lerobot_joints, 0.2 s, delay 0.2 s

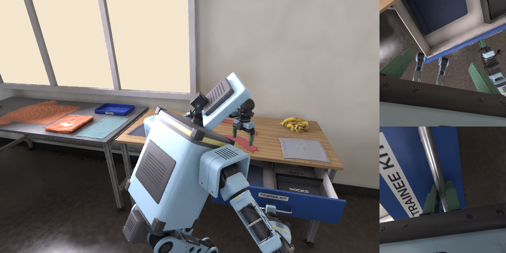R joints 26 59 -41 107 51 3 81, 444 -247 42, 71 59 -39, -30 -25 -92, 14. L joints 123 6 -68 95 -85 112 -89, 432 -26 403, -1 0 -100, 0 -100 0, 110. Torso joints 356. Base. Camera -440 -751 1031, 51 74 -44, 81 -58 -3
{"right_j1.pos": 26.4, "right_j2.pos": 59.0, "right_j3.pos": -41.4, "right_j4.pos": 107.3, "right_j5.pos": 50.6, "right_j6.pos": 3.1, "right_j7.pos": 81.0, "right_grip.pos": 13, "left_j1.pos": 123.2, "left_j2.pos": 5.8, "left_j3.pos": -68.1, "left_j4.pos": 95.0, "left_j5.pos": -84.9, "left_j6.pos": 111.9, "left_j7.pos": -89.1, "left_grip.pos": 100, "t1.pos": 356.0, "forward.pos": 0.0, "left.pos": 0.0, "turn_left.pos": 0.0}

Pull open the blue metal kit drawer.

{"right_j1.pos": 22.5, "right_j2.pos": 63.3, "right_j3.pos": -40.9, "right_j4.pos": 108.5, "right_j5.pos": 51.3, "right_j6.pos": 7.7, "right_j7.pos": 81.7, "right_grip.pos": 0, "left_j1.pos": 123.3, "left_j2.pos": 5.7, "left_j3.pos": -68.2, "left_j4.pos": 95.0, "left_j5.pos": -84.9, "left_j6.pos": 111.9, "left_j7.pos": -89.1, "left_grip.pos": 100, "t1.pos": 356.2, "forward.pos": 0.0, "left.pos": 0.0, "turn_left.pos": 0.0}
